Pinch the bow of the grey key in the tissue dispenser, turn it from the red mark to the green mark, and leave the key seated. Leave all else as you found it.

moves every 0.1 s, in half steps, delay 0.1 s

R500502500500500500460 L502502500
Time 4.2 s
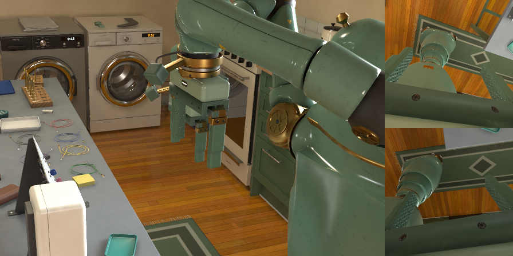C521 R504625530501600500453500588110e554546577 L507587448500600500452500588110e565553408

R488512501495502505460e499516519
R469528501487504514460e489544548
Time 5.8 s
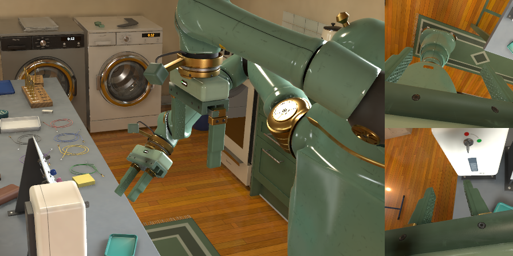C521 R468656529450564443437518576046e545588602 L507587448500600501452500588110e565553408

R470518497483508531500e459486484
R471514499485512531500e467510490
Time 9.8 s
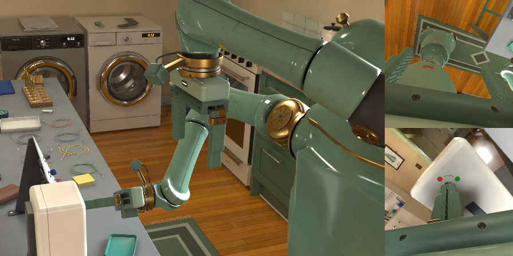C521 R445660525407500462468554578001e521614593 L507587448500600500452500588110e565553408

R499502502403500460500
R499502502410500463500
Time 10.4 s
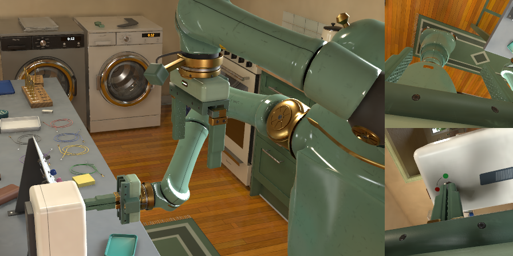C521 R445660525408499462501600496001e521613593 L507587448500600501452500588110e565553408

R499504502500502500500
hold
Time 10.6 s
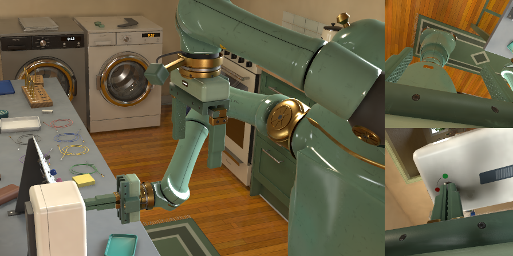C521 R445660525408500462502600495001e521613594 L507587448500600501452500588110e565553408

hold
hold
R499504502502500500540
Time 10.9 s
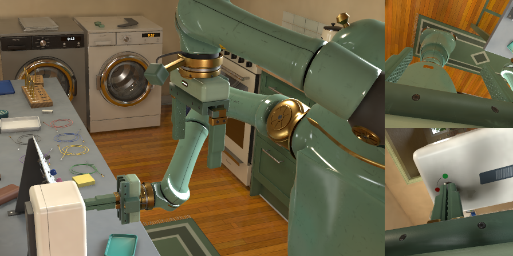C521 R445660525407500462502600495001e521613593 L507587448500600500452500588110e565553408

R499504502500500500540
R499504502500500502540
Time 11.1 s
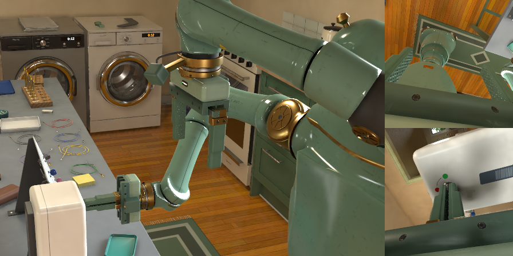C521 R445660526408500462502600495019e521613594 L507587448500600501452500588110e565553408

R502502500502500501512
hold
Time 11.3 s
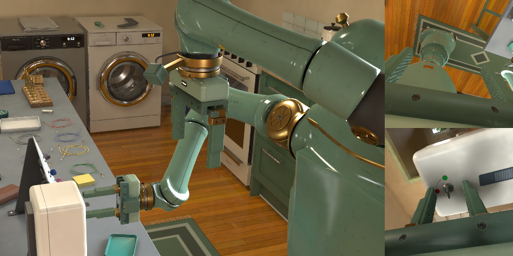C521 R444661526408499462501600495046e521614593 L507587448500600500452500588110e565553408

hold
R509502504
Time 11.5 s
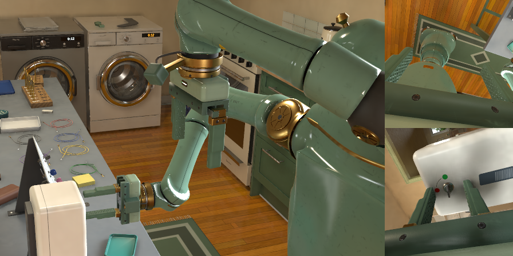C521 R445660526408500462501600495046e521613594 L507587448500600500452500588110e565553408

R528502512
R553502522
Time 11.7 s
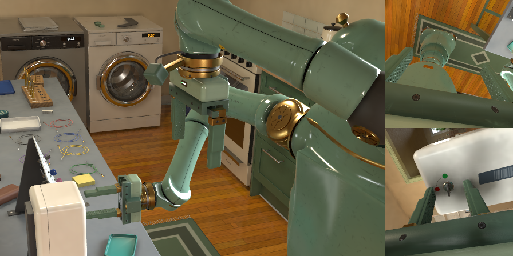C521 R446660526407500462501600495046e522613594 L507587448500600500452500588110e565553408

R576502530
R581500533
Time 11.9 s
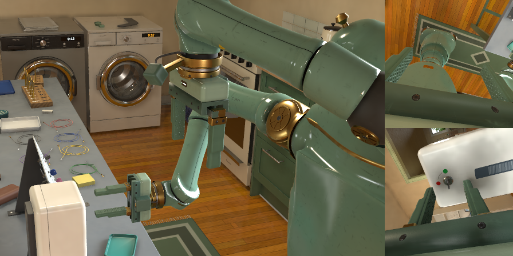C521 R451661528408500462502600496046e523610595 L507587448500600501452500588110e565553408

R571502528498500500500
R548502519
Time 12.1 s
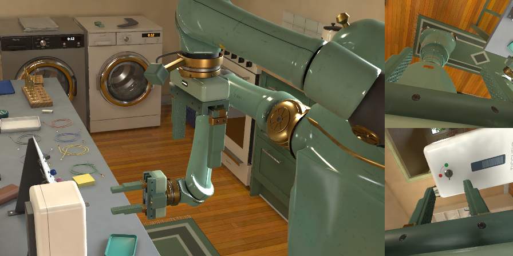C521 R462660533407500462502600496046e526606597 L507587448500600501452500588110e565553408

R520502507
hold
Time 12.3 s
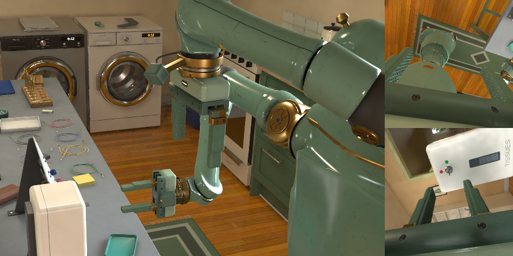C521 R466660534407500462502600495046e527604597 L507587448500600501452500588110e565553408

hold
R500502500
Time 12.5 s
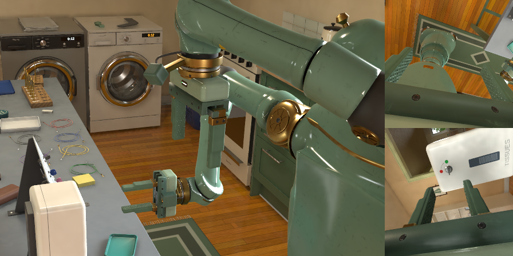C521 R466660534407500462502600495046e527604597 L507587448500600500452500588110e565553408

hold
hold
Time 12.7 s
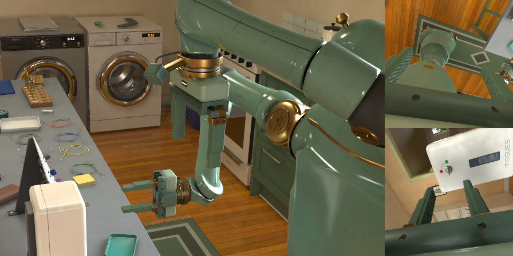C521 R466660534407500462502600495046e527604597 L507587448500600500452500588110e565553408

hold
hold
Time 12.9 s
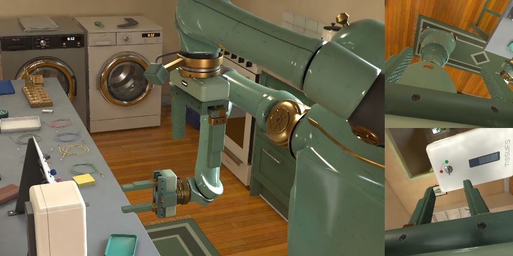C521 R466660534407500462502600495046e527604597 L507587448500600500452500588110e565553408

hold
hold
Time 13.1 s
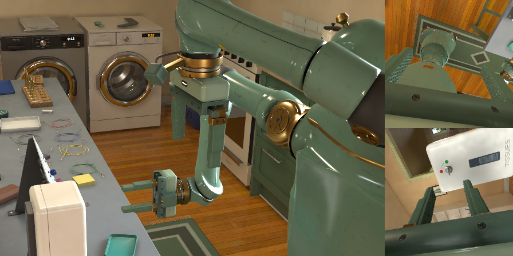C521 R466660534407500462502600495046e527604597 L507587448500600500452500588110e565553408

done
